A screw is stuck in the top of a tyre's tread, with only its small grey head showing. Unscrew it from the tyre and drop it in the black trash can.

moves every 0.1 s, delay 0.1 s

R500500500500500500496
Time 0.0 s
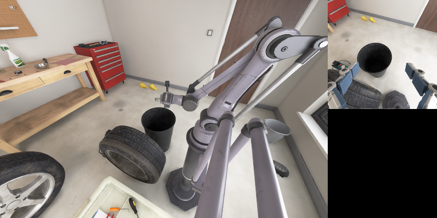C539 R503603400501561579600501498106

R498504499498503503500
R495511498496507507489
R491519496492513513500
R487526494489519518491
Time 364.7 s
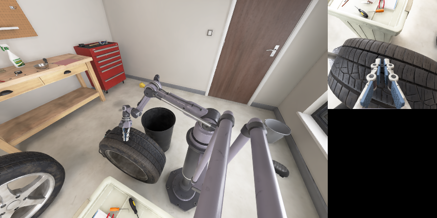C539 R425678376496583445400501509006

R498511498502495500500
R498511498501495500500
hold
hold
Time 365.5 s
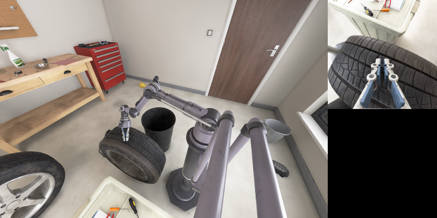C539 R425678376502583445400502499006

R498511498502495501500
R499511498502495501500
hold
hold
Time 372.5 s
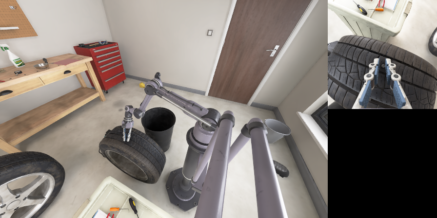C539 R426678376489583446401490506014

R498498499
R499499500
R499500500500500500497
hold
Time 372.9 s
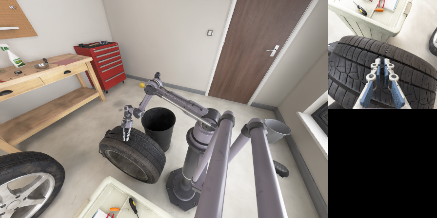C539 R426677376489583446401491506005

R500501500500500500508
hold
hold
hold
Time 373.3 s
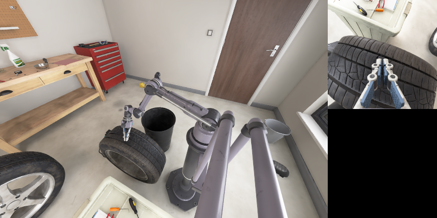C539 R426677376489583446401491506004

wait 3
R500502500
R500503500
hold
R500504500
hold
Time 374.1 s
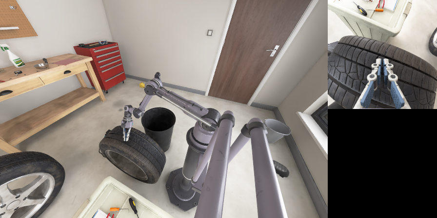C539 R426677376489583446401491506005

hold
R499502500
R499500500
hold
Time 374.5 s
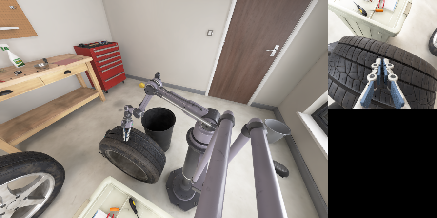C539 R425677376489583446401491506004

hold
R501501500
hold
hold
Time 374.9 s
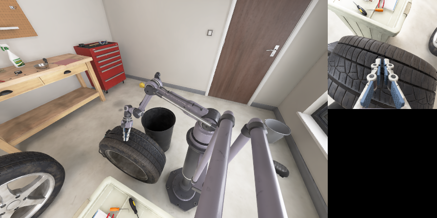C539 R425677376489583446401491506006

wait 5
R500501500
R500502500
R500503500
R500504500
hold
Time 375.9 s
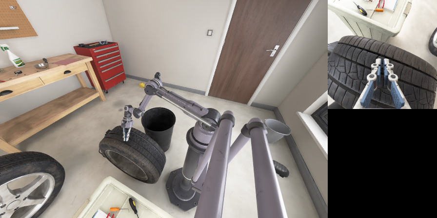C539 R425677376489583446401491506005

R500505500
hold
hold
R499502500
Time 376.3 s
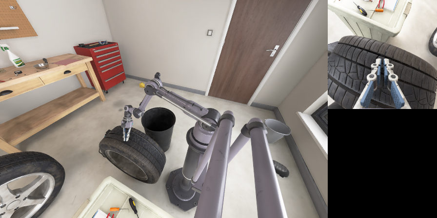C539 R425677376489583445401491506006

R499500500501500500503
hold
R501501500
hold
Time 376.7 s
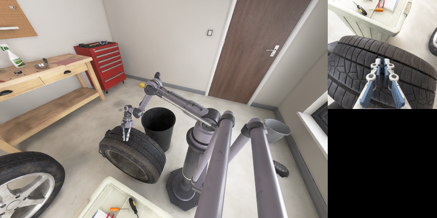C539 R425677376489583446401491506008

hold
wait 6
R500502500
R500503500
hold
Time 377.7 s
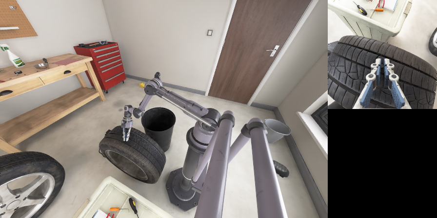C539 R425677376489583446401491506008

R500504500
hold
R499505500
hold
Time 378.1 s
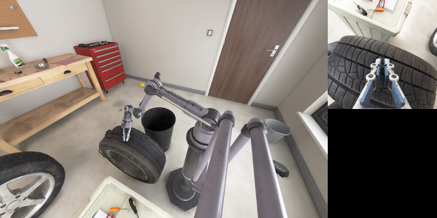C539 R426677376489583446401491506008

hold
R499502500
R499499500500500501505
R500499500
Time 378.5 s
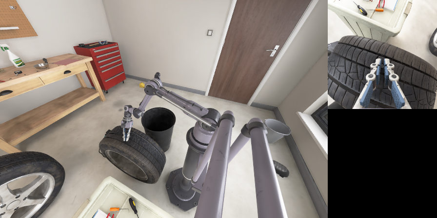C539 R425677376489583446401491506008

R501500500500500500500
hold
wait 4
R500501500
R499502501
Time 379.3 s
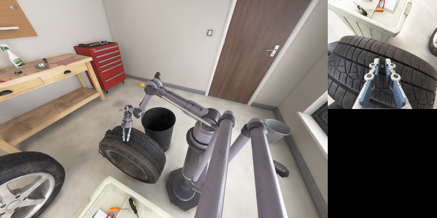C539 R426677376489583446401491505013

R499503501
R500502500
R500502500
hold
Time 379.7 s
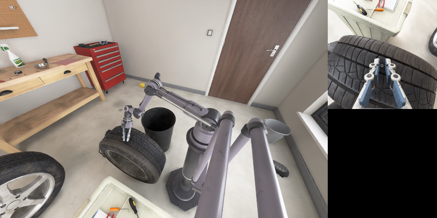C539 R425678376489583446401491505013

hold
R500503499501500500496
R500505499
R499506499500500500496
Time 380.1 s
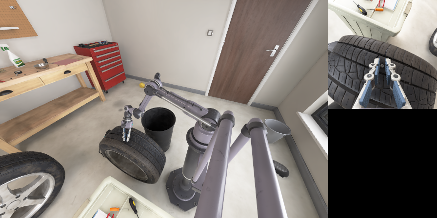C539 R425678376489583446401491505013

R499508499
R498510499
hold
R498511498
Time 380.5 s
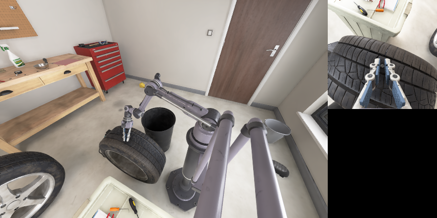C539 R425678376490583445401491505011

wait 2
R498511498501501500495
R498511498501501500495
R498511498502500501495
hold
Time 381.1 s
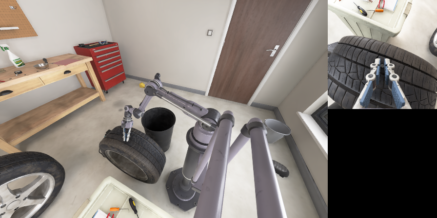C539 R425678376489583445401491506009

hold
R498511499501500500500
hold
hold
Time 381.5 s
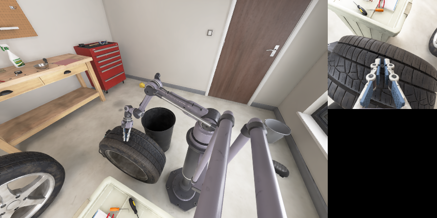C539 R425678376489583445401491505008

R498511499502499500500
R498511499502497500500
R498511499502495500500
R498511499502495500500
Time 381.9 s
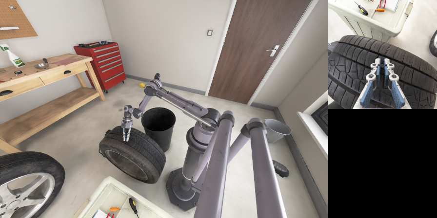C539 R425678376491583445400491503008

R498511499502495501500
R498511499502496501500
R498511498502497500500
hold
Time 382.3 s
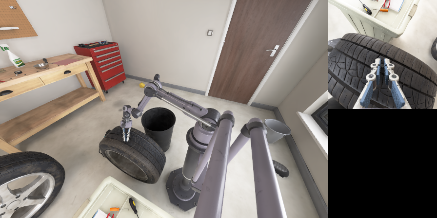C539 R425678376494583445400491497008

hold
R498511499501498501500
R498511499501496501500
R498511498502495501500
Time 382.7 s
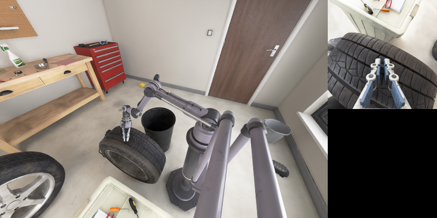C539 R425678376496584445400492495008

R498511498502495500500
R498511498502495500500
R498511498502496501500
R498511498501497501500
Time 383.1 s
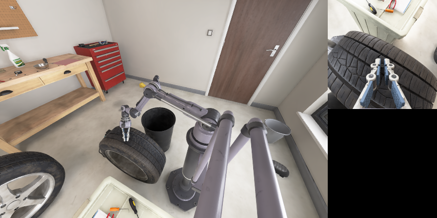C539 R425678376500584445401492487007

hold
hold
R499511498502498501500
R499511498502496501500
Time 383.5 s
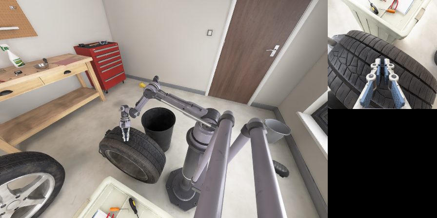C539 R425678376502584445401492485007

R498511498502495500500
R498511498502495500500
R499511498502495501500
R499511498501495501500
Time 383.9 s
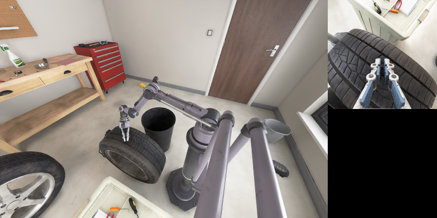C539 R425678376505584446403493479007

hold
hold
R498511498502492501500
R498511498503485500500
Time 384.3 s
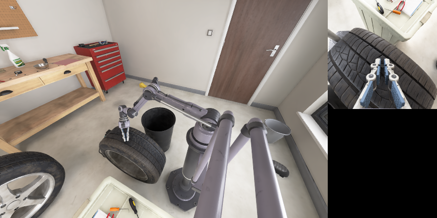C539 R425678376507584447404492475007

R499511498502489500500
R499511499
hold
hold
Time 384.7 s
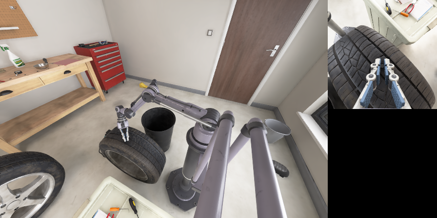C539 R425678376516585449408494461008

R499508499502499502505
R499504499
R499502499501500501500
R499500499500501500500
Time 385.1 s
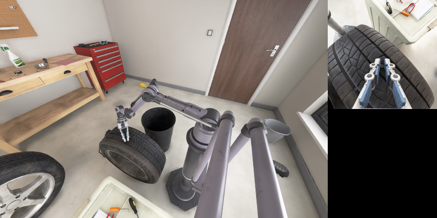C539 R425678376515585450408493461012

R500498500497504501500
R501498500494508501500
R501499501493509501500
R500500500493509502497
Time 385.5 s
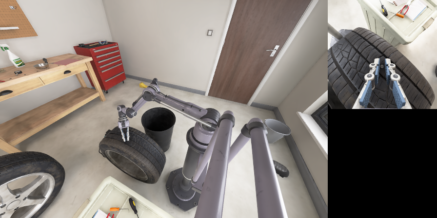C539 R425677376510582444406491469013

R501500500493510502500
R501501500494509502500
R500501501496505501500
R500501500
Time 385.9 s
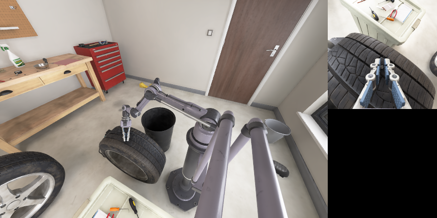C539 R426678376500577436403486483009

hold
R500501500
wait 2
R500502500
R500503500
R499505500
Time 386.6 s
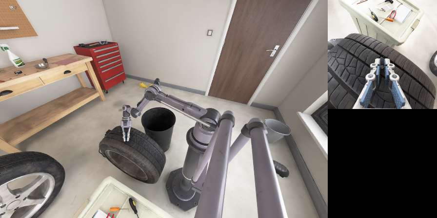C539 R426678376500576436403486483009

R499507500
R499508499
R499509499501500501491
hold
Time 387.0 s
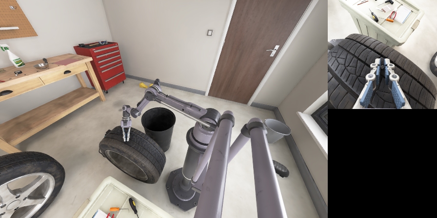C539 R426678376501576435403486483009

hold
hold
R498509500
hold
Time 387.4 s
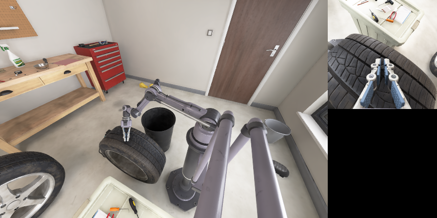C539 R426678376501576435403486482007

R498509501
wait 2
R498509502503499501500
R498509503504497501500
R498509503504496501500
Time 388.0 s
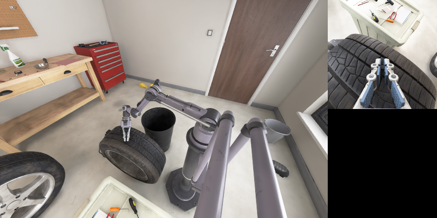C539 R426678376501575434403486482006

R498509503505496501500
hold
hold
R498509504504498501500
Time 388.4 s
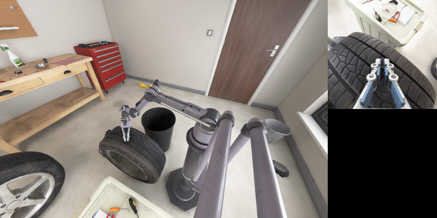C539 R426678376505577436404486476006

R497509504505496501500
R497509504505495501500
R498509504505495502500
hold
